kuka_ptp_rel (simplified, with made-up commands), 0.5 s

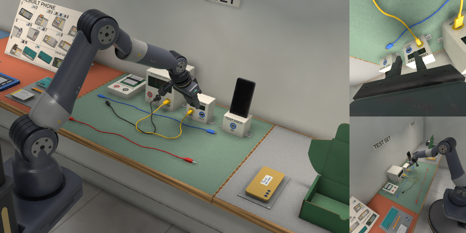R joints 28 41 73 2 35 -3, 612 -293 109, 46 -22 -86, 45 90 0, 35. Torso joints 421. Base. Camera -783 -755 910, 80 31 -51, 39 -92 7

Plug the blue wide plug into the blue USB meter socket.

PTP_REL {A1 0.27, A2 3.19, A3 -5.47, A4 -14.67, A5 4.32, A6 27.67}
GRIP(45.5)
